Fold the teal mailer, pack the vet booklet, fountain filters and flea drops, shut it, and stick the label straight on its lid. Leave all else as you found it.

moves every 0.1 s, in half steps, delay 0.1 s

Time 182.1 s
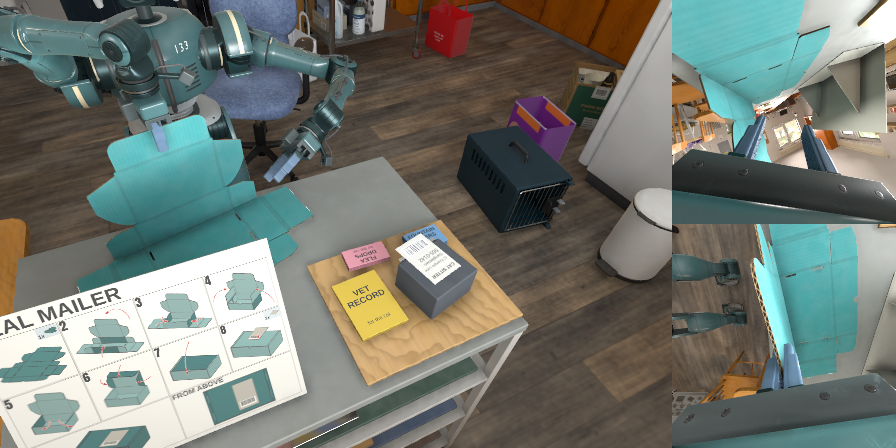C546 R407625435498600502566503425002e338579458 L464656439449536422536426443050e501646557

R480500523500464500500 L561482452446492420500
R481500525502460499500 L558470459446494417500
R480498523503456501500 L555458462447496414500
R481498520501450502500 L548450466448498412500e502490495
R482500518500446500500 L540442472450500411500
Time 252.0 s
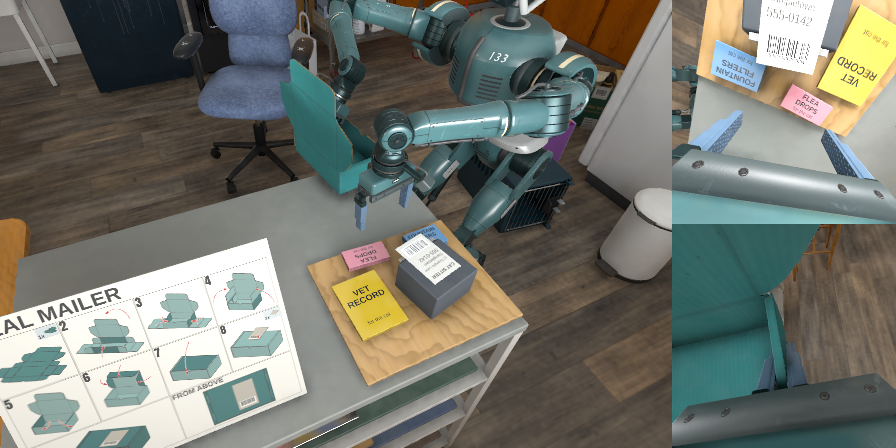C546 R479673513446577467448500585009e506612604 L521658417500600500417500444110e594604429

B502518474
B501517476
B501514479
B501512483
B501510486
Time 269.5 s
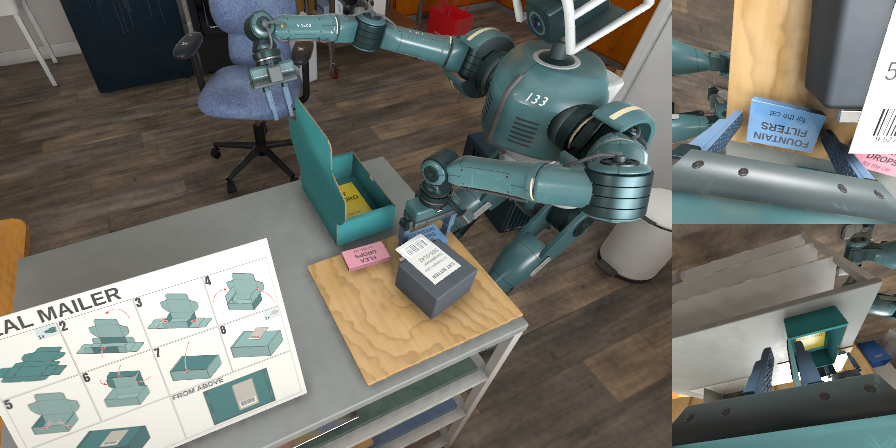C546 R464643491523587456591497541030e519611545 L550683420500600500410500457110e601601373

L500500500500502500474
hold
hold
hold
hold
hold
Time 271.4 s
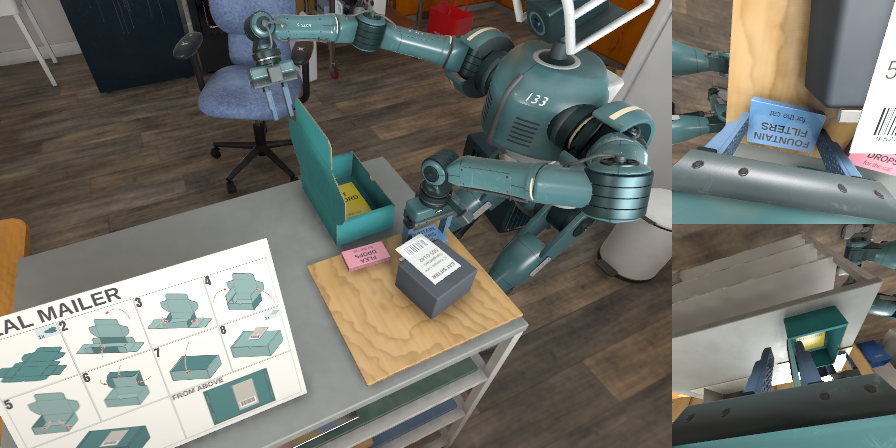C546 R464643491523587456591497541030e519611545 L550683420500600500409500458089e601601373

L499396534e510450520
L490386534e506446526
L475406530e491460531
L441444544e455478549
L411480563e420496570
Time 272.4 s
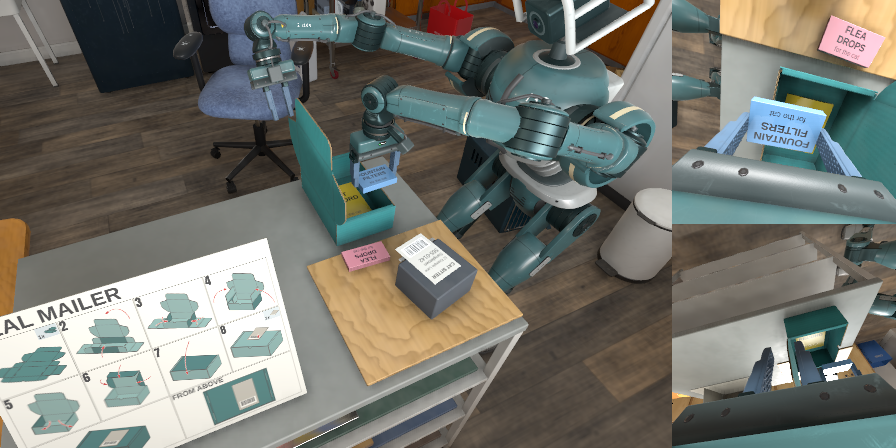C546 R464643491523587456591497541030e519611545 L515658451501600500409501459089e575597408

L418508555
L433508546
L461506525
L487502506
hold
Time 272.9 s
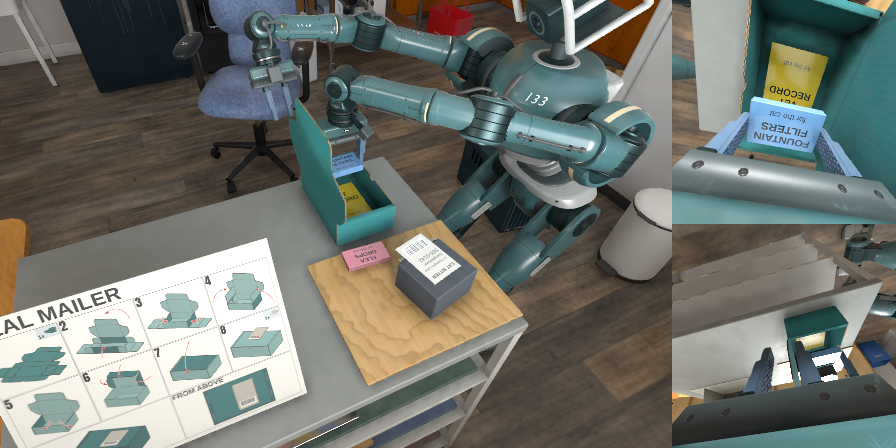C546 R464643491523587456591497541030e519611545 L501660461500600500408500460089e568605427

hold
L496538497
L494576496
L495592498
L497584499
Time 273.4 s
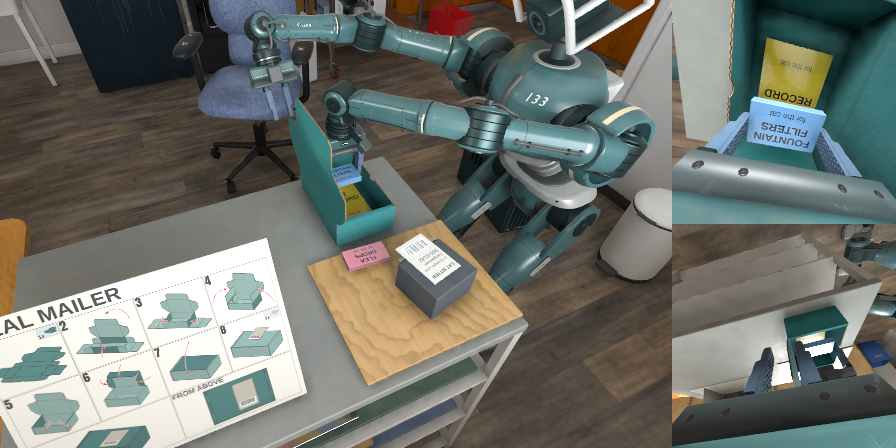C546 R464643491523587456591497541030e519611545 L500675460500600500409500460089e566612426

L501564502
L500540500
L500518500
L500510500500500500514
hold
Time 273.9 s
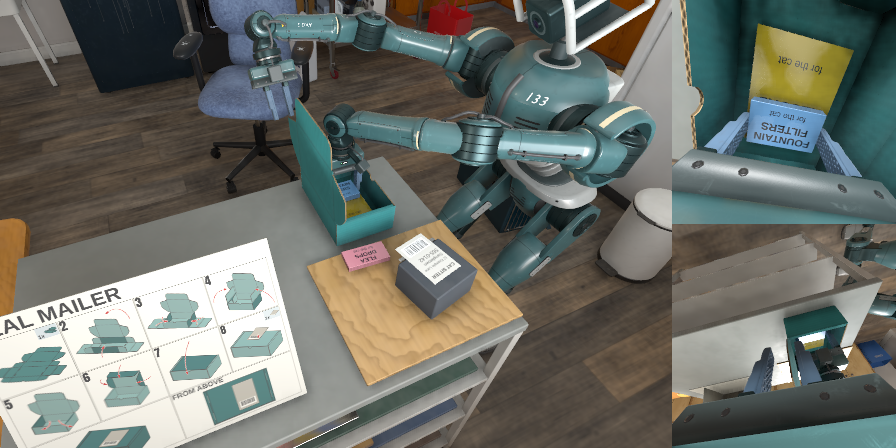C546 R464643491523587456591497541030e519611545 L500683461500600500408500460096e565617425

hold
hold
hold
hold
L500452500
L501406497502502499500
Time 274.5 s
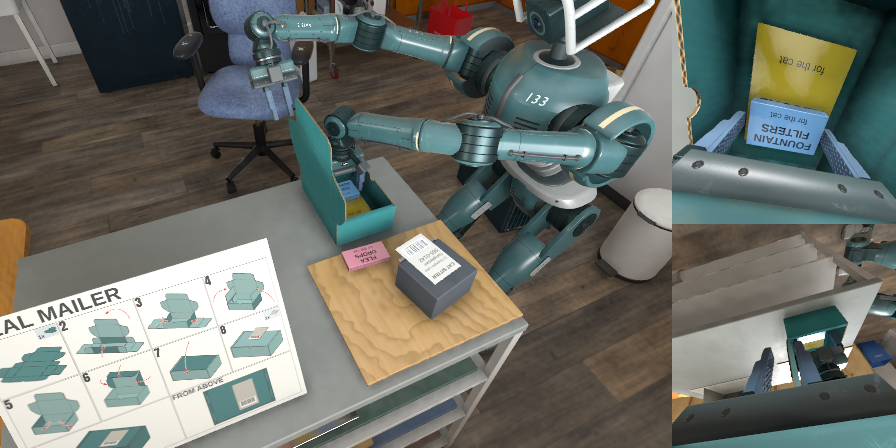C546 R464643491523587456591497541030e519611545 L500682461500600500408500460103e565615425

L508396489500506500500e513440496
L515416477499518498500
L527444449500546500500
L539472425500574500500
L549488412500586500500
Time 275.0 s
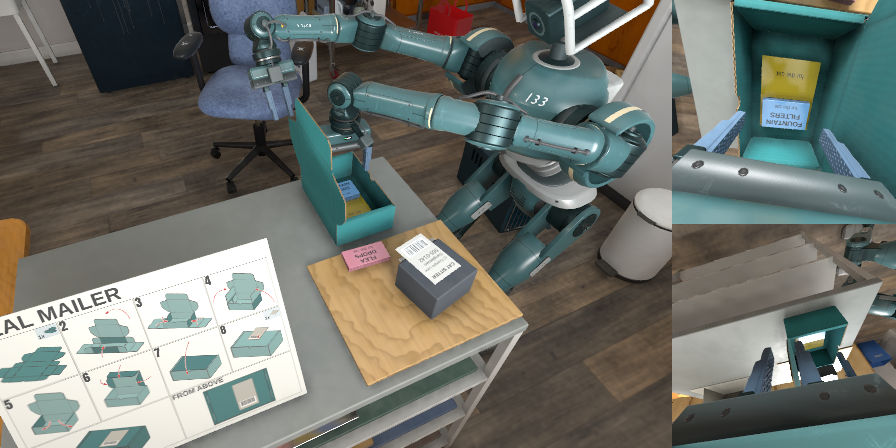C546 R464643491523587456591497541030e519611545 L506659450500600500400500493103e571602413

L549494409500588500500
L549494409500588500500
L548496406500588500500
L532498405499586498500
L513502403497584499462e534512450
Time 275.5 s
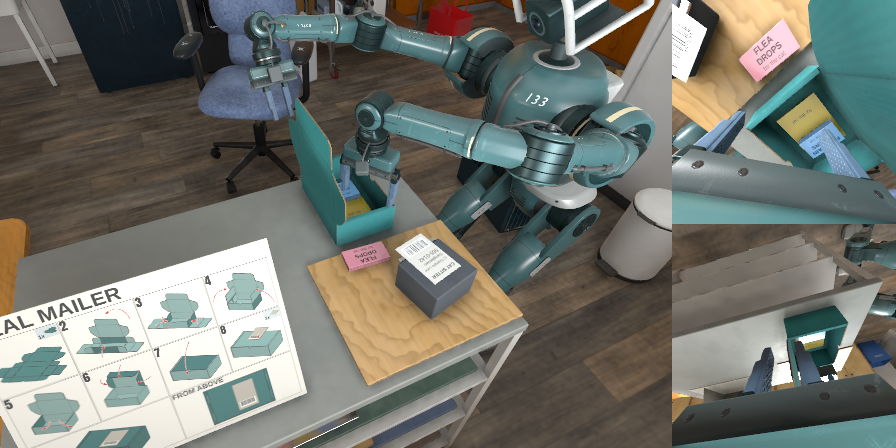C546 R464643491523587456591497541030e519611545 L518658427499600500423499564103e584603388

L498514414498576501500
L492530428500562500500
L492558460499536498500
L497576488
L500554500
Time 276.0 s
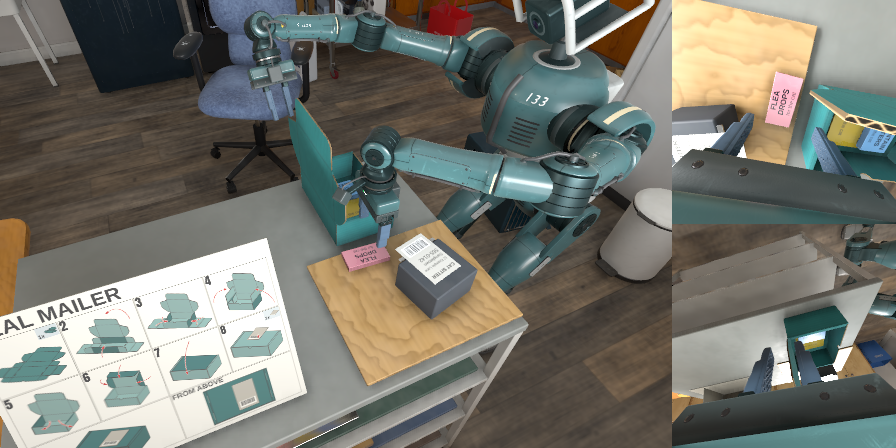C546 R464643491523587456591497541030e519611545 L517670409500600500467500594067e587611382

L500518500
hold
hold
L501518497
L502536495
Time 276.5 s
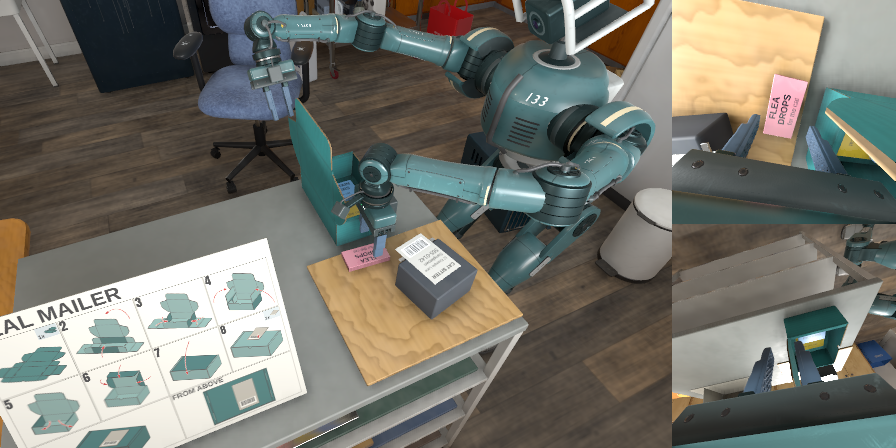C546 R464643491523587456591497541030e519611545 L517673409500600500466500594065e587612381

L503538496
L501532497
L499528498
L500526500
L501514502
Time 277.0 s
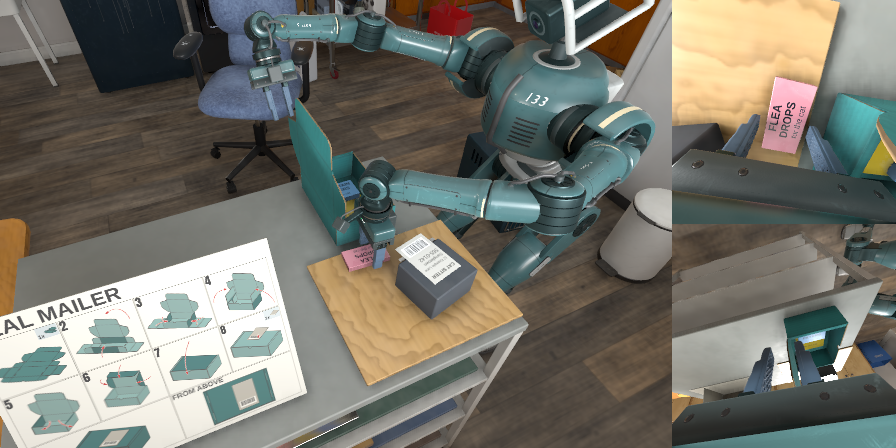C546 R464643491523587456591497541030e519611545 L517682408500600500466500594065e586617380

L500504500
hold
L500500500500500500479
hold
hold
hold
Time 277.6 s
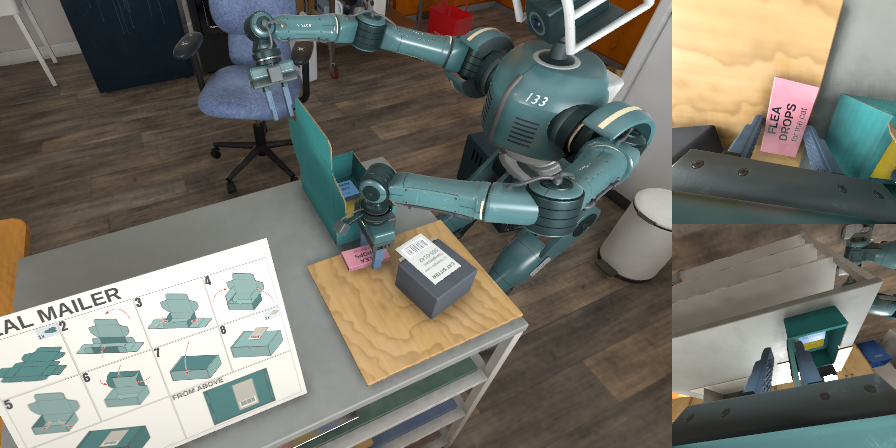C546 R464643491523587456591497541030e519611545 L517683408500600500466500594049e586617380

hold
hold
L500500500500500500494
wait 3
L515456508e514472493
L530412516e524446490
L525392515
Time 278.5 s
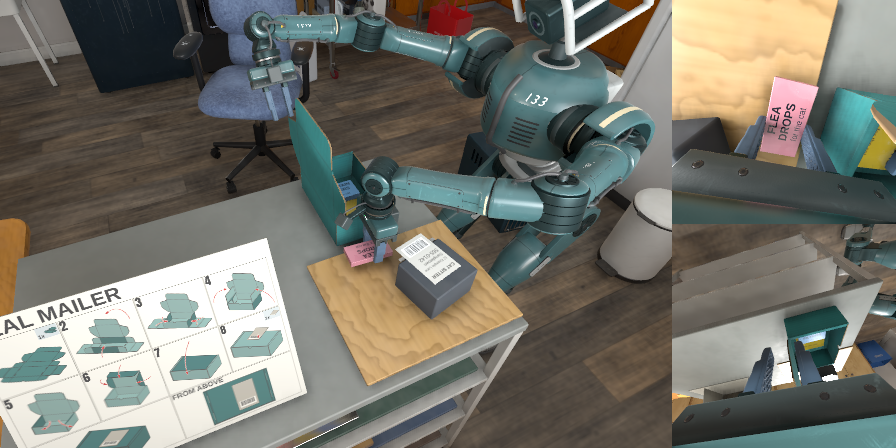C546 R464643491523587456591497541030e519611545 L521673410499600500466500594048e589611379

L510400515
L498432546502498499500
L489468583500496500500
L475494601499494498500
L463504602500494500500e445494574
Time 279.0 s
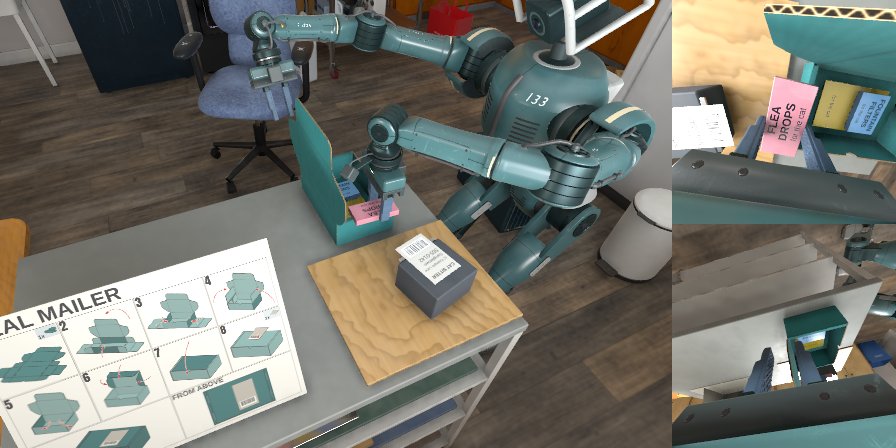C546 R464643491523587456591497541030e519611545 L519658426500600500464500593048e584604388

L456508601501494502500
L458506596501494502500
L473506560
L491502518
hold
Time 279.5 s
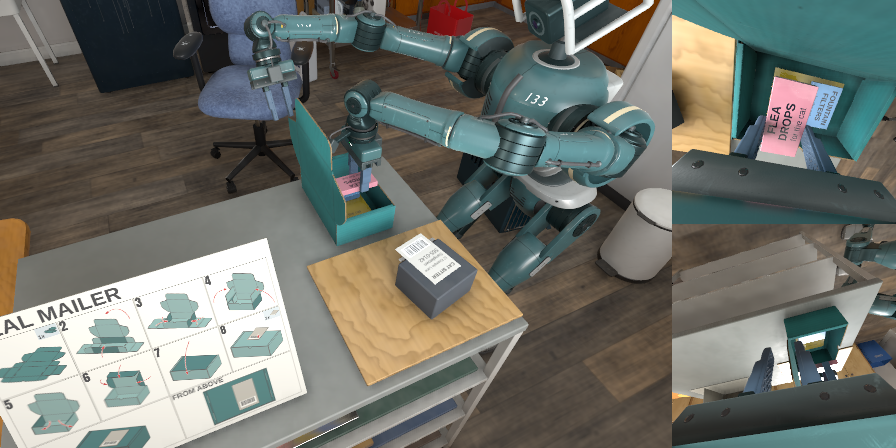C546 R464643491523587456591497541030e519611545 L511660445500600500460500592048e574605404

hold
L496538497
L494576496
L495588498
L498582501
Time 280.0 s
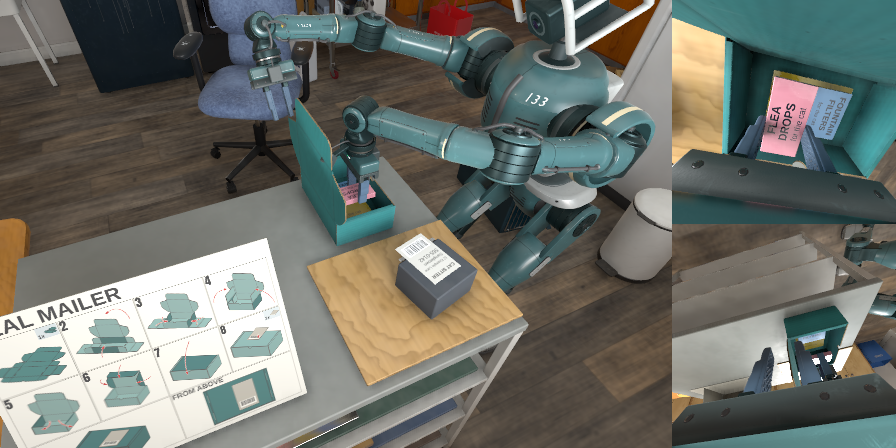C546 R464643491523587456591497541030e519611545 L510673444500600500460500592048e572611403

L501562502
L500540500
L499518498
L500504500500500500515
hold
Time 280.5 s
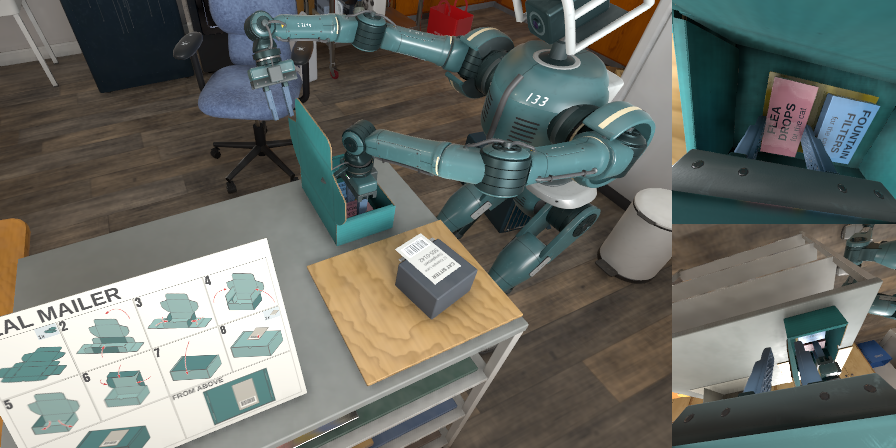C546 R464643491523587456591497541030e519611545 L510682445500600500460500592055e571616403

hold
hold
hold
hold
L499454498
L499412498500498500467e510454502
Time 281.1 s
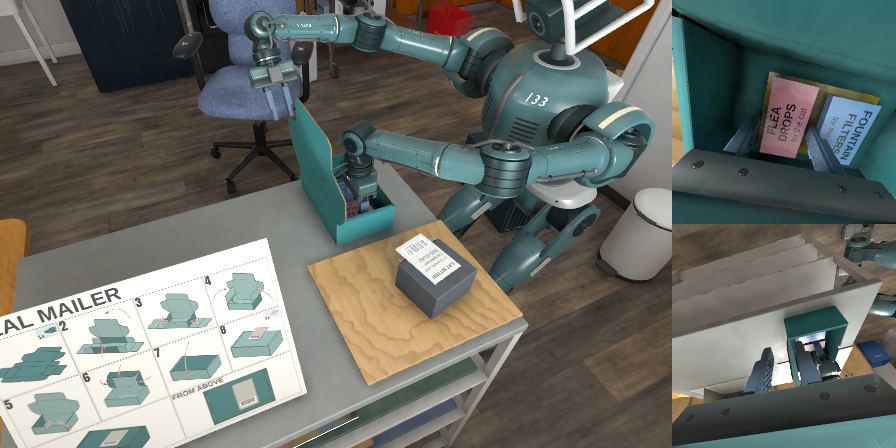C546 R464643491523587456591497541030e519611545 L510682444500600500460500592063e572614403

L503402492e512446501
L508416485504494498500
L516436468513466494500
L523456451521438488500
L527470440525428488500
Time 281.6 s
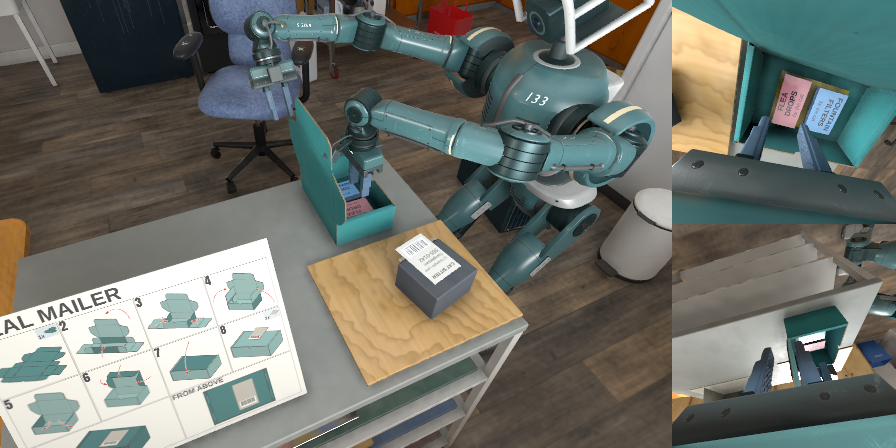C546 R464643491523587456591497541030e519611545 L513658438503600509438495578030e577605396

L529476435525426488500
L529478432525426488500e557498430
L528478433525426488500e562498435
R502498504 L525476432525426488500e562504439
R503498507 L515476430525428488500e558502450
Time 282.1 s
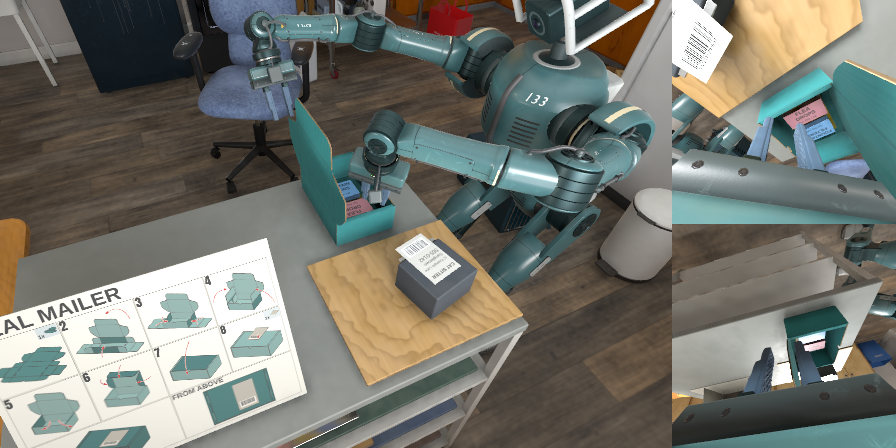C546 R464643491523587456591497541030e519611545 L520652421499595532403491523030e593605377

R503500505 L489476427523436489500e535502472
L461476423519444489500e500510496
L437476421515450490500e475510517
L429476428513458494500
L451484455507474497500
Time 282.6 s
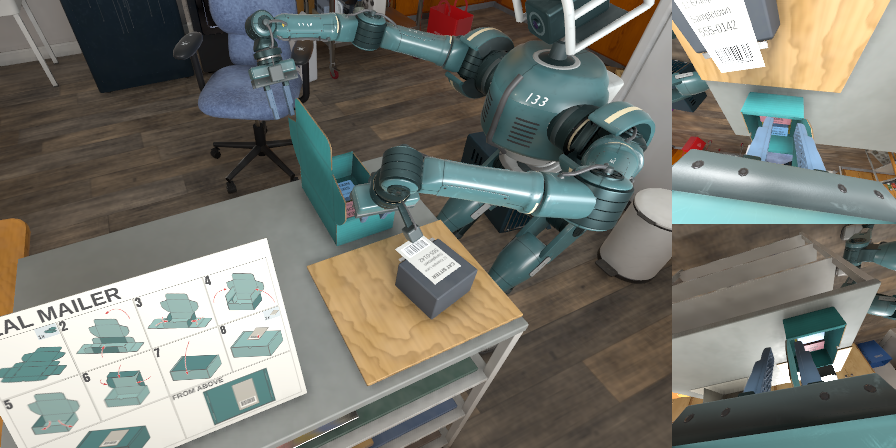C546 R465643492523587456591497541030e519611547 L512645400485588545406502467030e592607377

L481496485
hold
hold
hold
hold
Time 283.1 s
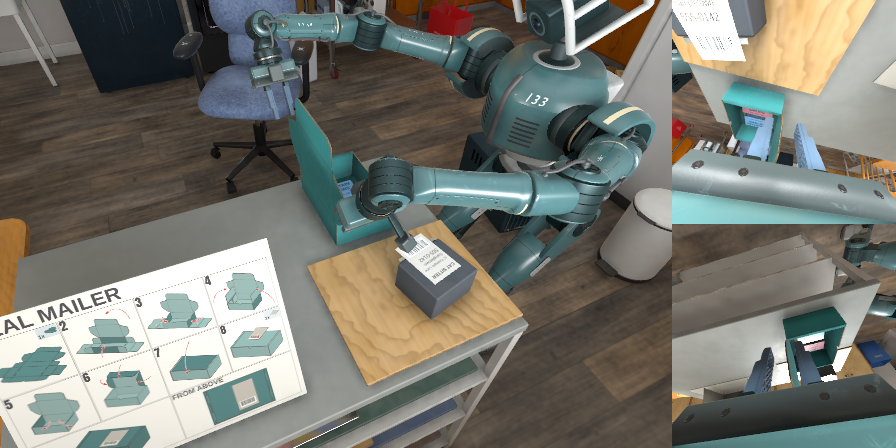C546 R465643492523587456591497541030e519611546 L507644396483587546409503460030e591607379

hold
R502500499
hold
hold
R515514471 L486514531
R529528441499500503500 L474528561499500503500
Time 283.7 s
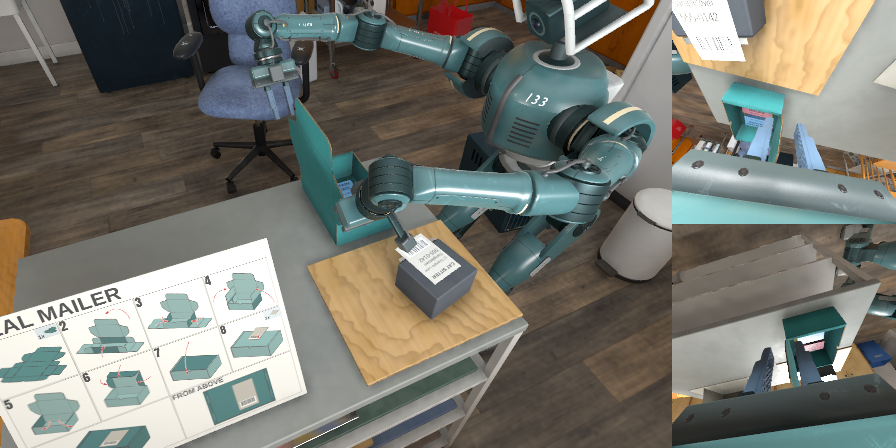C546 R466644489523587456591497541030e519612547 L506645399483587546409503460030e590608380

R531530440 L474532566
R525524455 L481524549
R514514473 L491514527
hold
L500500500
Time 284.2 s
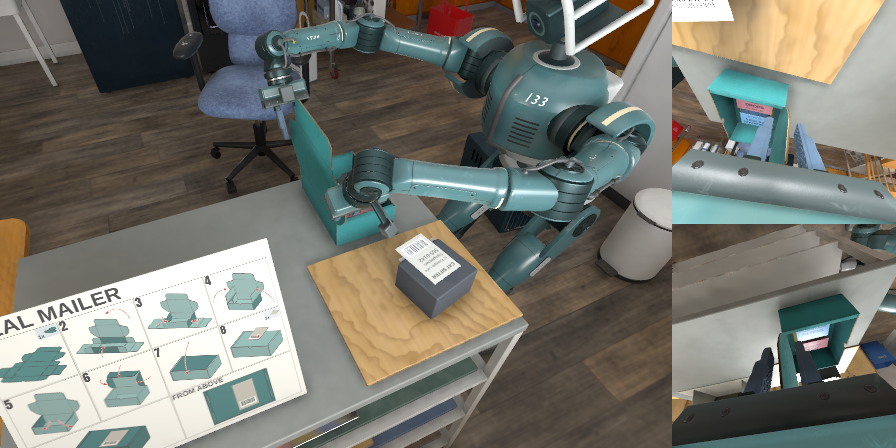C546 R471649479522587456591498541030e518614548 L502650410482587546408502460030e587610382

R500500500498500501470 L500500500500500500470
R498500501 L500500500
R498500501500500500500
R500500500
hold
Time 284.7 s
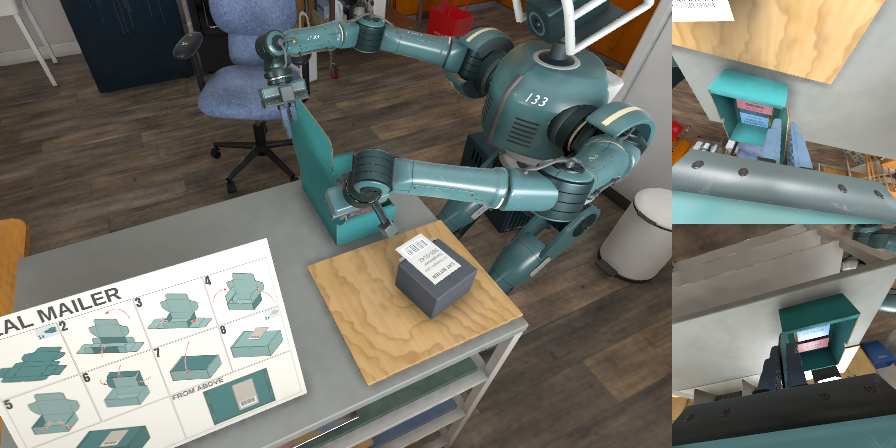C546 R471649479521587455591498541003e518614548 L502650410482587546408502460003e587610382

hold
hold
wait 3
R508500503502524499500 L506500504500476500500
R519498506502546499500 L516498510500452500500
R527498505501556502500 L521498516498442501500e557460466
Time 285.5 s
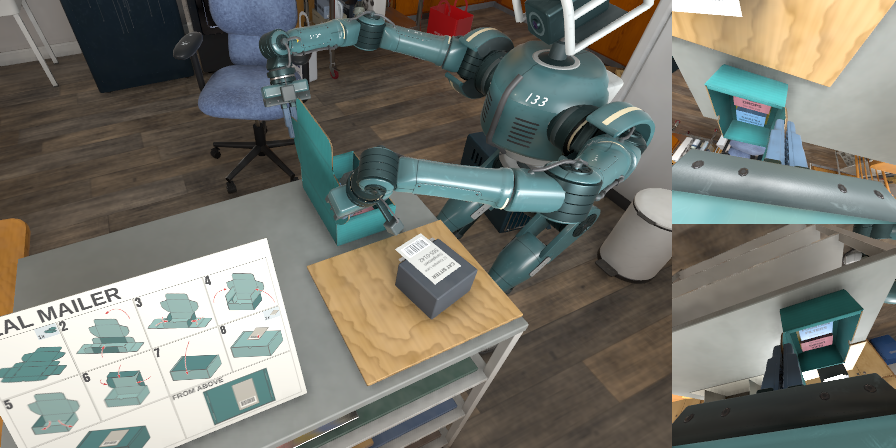C546 R473649480514587453597498524002e520613556 L504650411474587541417502444002e592607378

R527498500502562499500 L518498518500438500500e549452481
R528498498504566498500e524474549 L518498523501436497500
R528498493502566499500e521470534 L515496526499434498500
R529498491501566502500e519466522 L512498530500434500500
R530498488501566502500 L510500531498434501500
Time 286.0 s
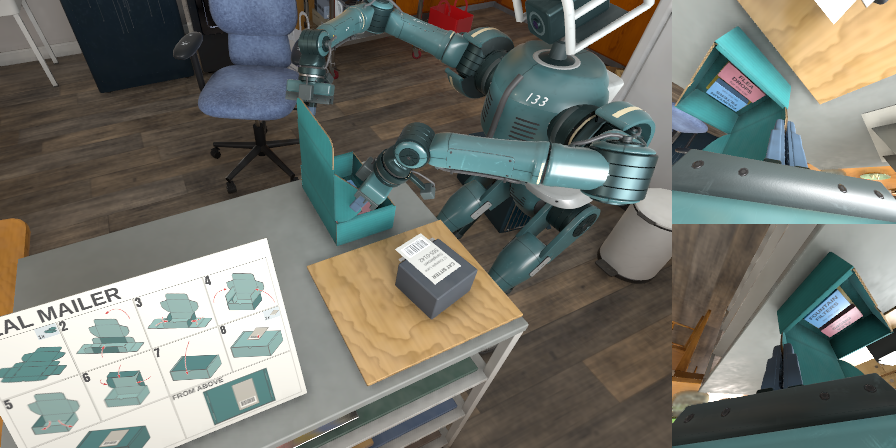C546 R480649479482587455593499463002e527606570 L508650416455588517466501406002e602592378

R528500484499566503500 L509500531499436503500
R527502482498564505500 L507502532498438505500e486444562
R526502481495562507500 L502504532497438508500e476460561
R524504480492560511500 L500506533499438512500e467478556
R522506481489552514500 L500508531499446516500e470482557
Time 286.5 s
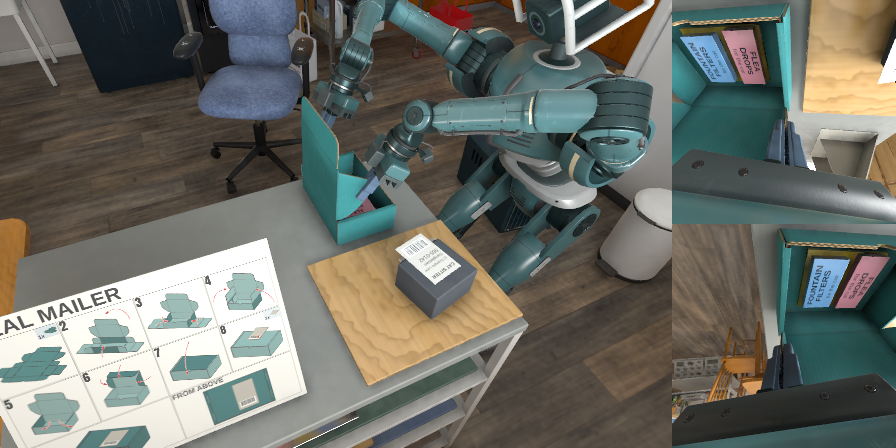C546 R488650475450583473549501413002e528596564 L510651425447583481532499405002e597578394

R521510483488544517500 L501512526497456521500e475482559
R519512489484534521500 L505516524495466527500e475496541
R518516491482524527500 L507520519493476532500e475504532
R516520497482512531500 L510522515490488534500e478502533
R514520502486500531500 L512524510486498531500e479506526
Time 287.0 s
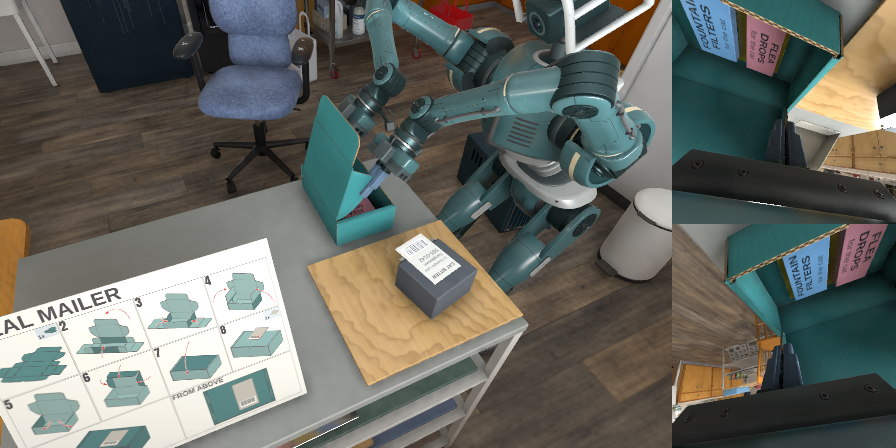C546 R492654474428565477526495404002e526595557 L512655429434565462554505416002e591576406

R509520505491490531500 L510524506484508528500e475524503
R507518505494484529500 L510522502481516525500e478530491
R504512509502476523500 L510518497480524514500e490524480
R500506509511472517500e504534549 L509512496482526504500e501522462
R498502505509480509500e503530539 L504506498489518501500e502518468
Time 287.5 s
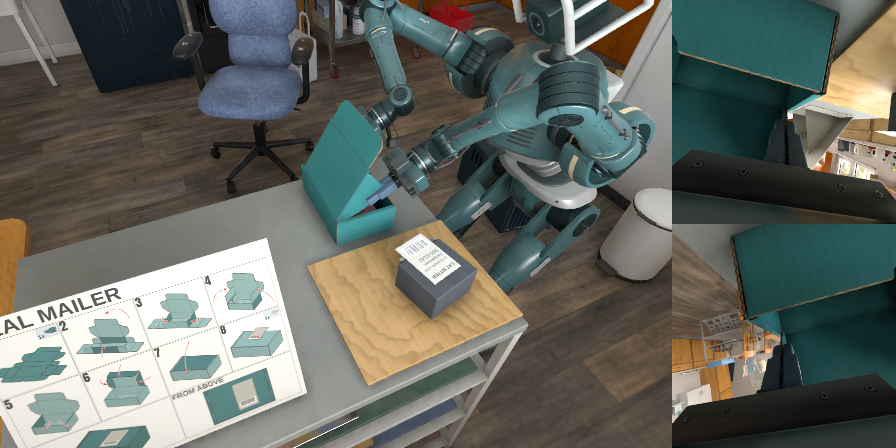C546 R494659477419545462543502410002e525603563 L515659428418545465538498408002e588581402

L499504503496508500500
hold
hold
R500498496500498500514
hold
hold
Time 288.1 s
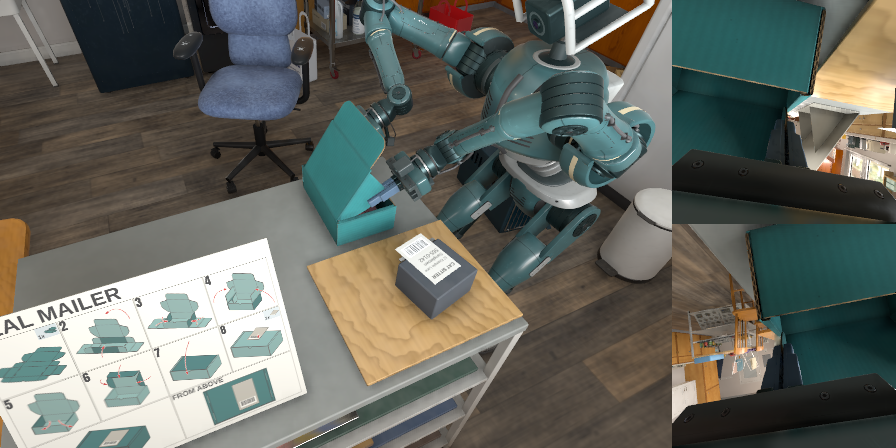C546 R494659477419544461544503410010e525604565 L515659428417544466537497407002e588582401

R496500500
R508500507502502495500
R533500517506504486500
R548500521510504480500
R548502521509502478500e514476511
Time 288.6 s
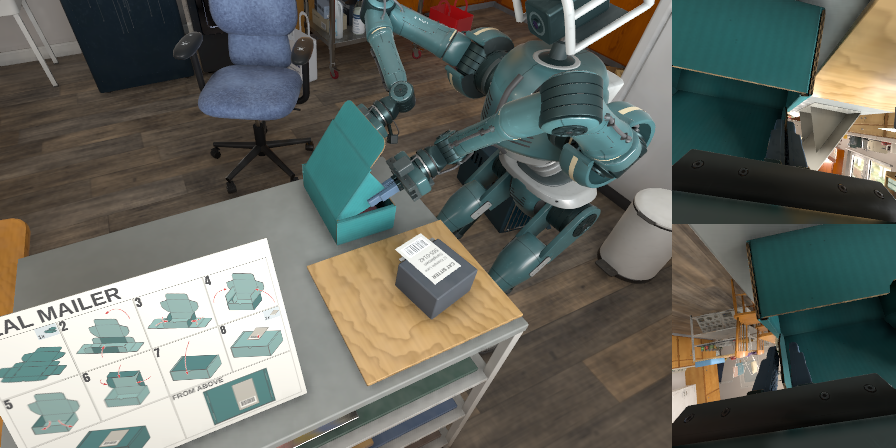C546 R499659479422551464543502410016e527602567 L515659428417544466537497407002e588582401

R536500518508500480503
R521500512506500486500
R502496521504490494500
R480492550503468496500
R472486560507452501540
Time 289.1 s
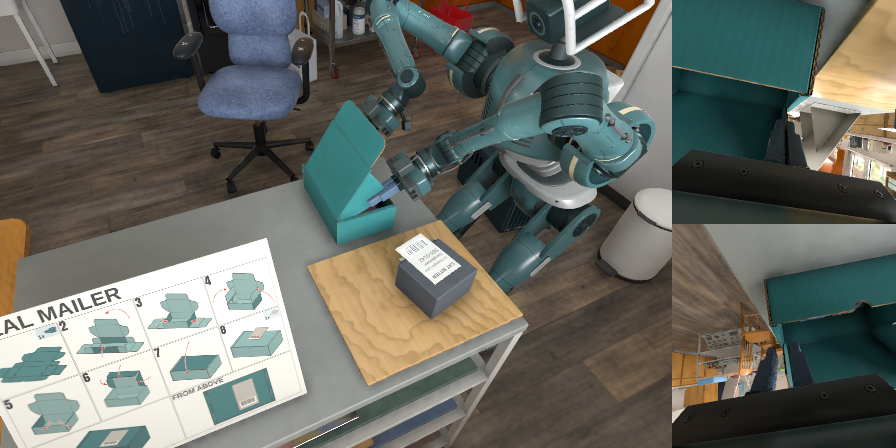C546 R505658485432563463549502413019e534604581 L515659428417544466536497407002e588582401

R473478544520446510540
R473472522536444518534
R473468509549442523500e507496505
R472466502557440526500e487496486
R475466499558438528500
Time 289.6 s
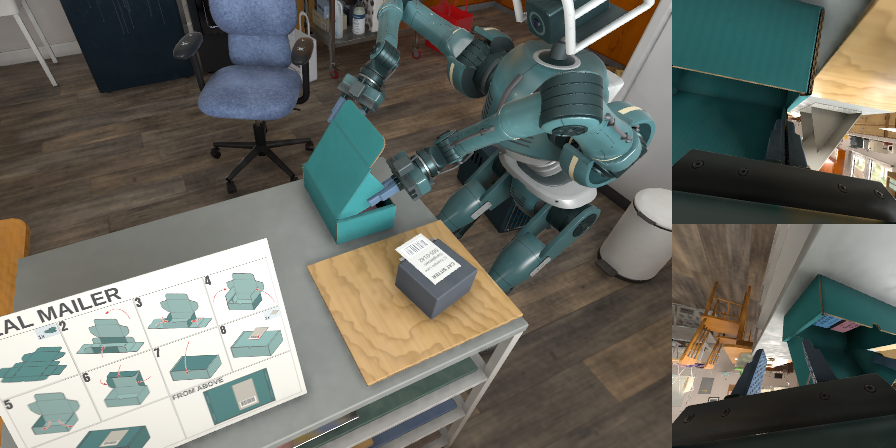C546 R497650493448571453585536461062e542608592 L515659428417544466536497407002e588582401

R475466499559438529500
R472464498559438529500
R472464498559438529500
R471464501559438529500
R471464501558438528500e492460464
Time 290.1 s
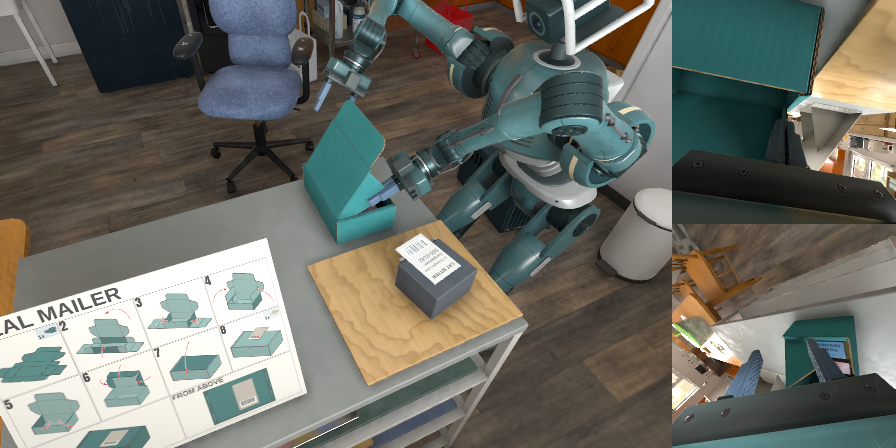C546 R490641493451580465575559531062e538599583 L515659428417544466536497407002e588582401

R472460498558438528500e494458461
R476456487546458518500e493458452
R485450465516504492500e486452429
R496444442492544470500e484446408
R505444429482566462500
